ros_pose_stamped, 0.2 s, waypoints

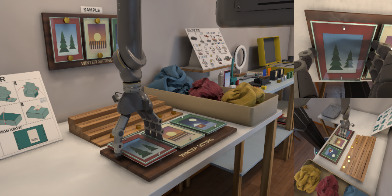R 447 21 52, -3 -4 -100, -27 -96 4, 136, tips 0 -81 176, 30 78 178, 0 78 178, -30 78 179. Camera 16 666 401, 50 -83 -25, -86 -51 -3
pose: {position: {x: 0.4471, y: 0.0210, z: 0.0521}, orientation: {x: 0.990, y: -0.139, z: -0.011, w: 0.020}}
gripper: {position: 0.1359}
thumb: {thumb_x: 0.0000, thumb_y: -0.0810, thumb_z: 0.1762}
index: {index_x: 0.0303, index_y: 0.0783, index_z: 0.1780}
middle: {middle_x: 0.0000, middle_y: 0.0782, middle_z: 0.1779}
ring: {ring_x: -0.0303, ring_y: 0.0783, ring_z: 0.1787}

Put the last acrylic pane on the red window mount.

pose: {position: {x: 0.4472, y: 0.0210, z: 0.0489}, orientation: {x: 0.990, y: -0.138, z: -0.011, w: 0.020}}
gripper: {position: 0.1209}
thumb: {thumb_x: 0.0000, thumb_y: -0.0731, thumb_z: 0.1778}
index: {index_x: 0.0303, index_y: 0.0742, index_z: 0.1788}
middle: {middle_x: 0.0000, middle_y: 0.0739, middle_z: 0.1789}
ring: {ring_x: -0.0303, ring_y: 0.0750, ring_z: 0.1796}
